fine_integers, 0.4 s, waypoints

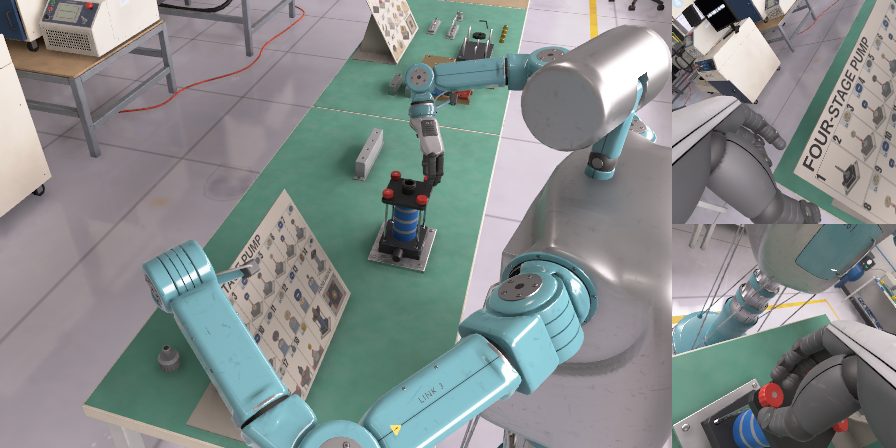R 439 -323 996, 1 1 -100, -63 78 1, 30, tips 15 25 124, 24 69 125, 6 69 125. L 506 386 1108, -5 -13 -99, -94 34 0, 44, tips 15 -6 124, 15 -87 125, 6 -44 74. Base. Camera -6 805 1783, 42 -67 -62, -85 -53 0
43922,-32348,99643,-10447,29534,153,2967,1483,2459,12418,2394,6918,12506,612,6935,12531,50638,38583,110789,17339,-24768,1161,4437,1481,-611,12440,1465,-8732,12547,638,-4363,7411,0,0,0

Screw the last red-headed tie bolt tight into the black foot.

43886,-32299,98914,-17028,26405,110,2952,1498,2480,12418,2394,6879,12507,613,6919,12528,50607,38607,110766,17335,-24765,1176,4395,1478,-620,12441,1468,-8750,12547,639,-4341,7374,2,-24,1
